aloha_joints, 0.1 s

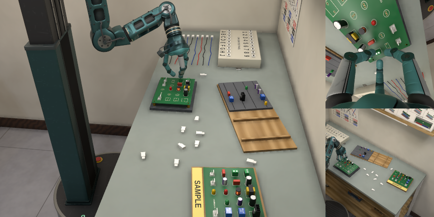R joints -18 -5 117 -43 -102 -104, 369 10 71, 7 -1 -100, -35 94 -4, 25, tips 0 -20 152, 18 10 153, -18 10 153. Torso joints 742. Base. Camera 357 -1232 715, -4 84 -55, 100 2 -4
[-0.310, -0.090, 2.046, -0.750, -1.778, -1.822, 0.17, 0.000, -0.020, 0.152, 0.018, 0.010, 0.153, -0.018, 0.010, 0.153, 0.742, 0.000, 0.000, 0.000]

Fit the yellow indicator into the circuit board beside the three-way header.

[-0.302, -0.051, 2.136, -0.770, -1.868, -1.922, 0.10, 0.000, -0.016, 0.151, 0.013, 0.007, 0.151, -0.013, 0.007, 0.151, 0.742, 0.000, 0.000, 0.000]
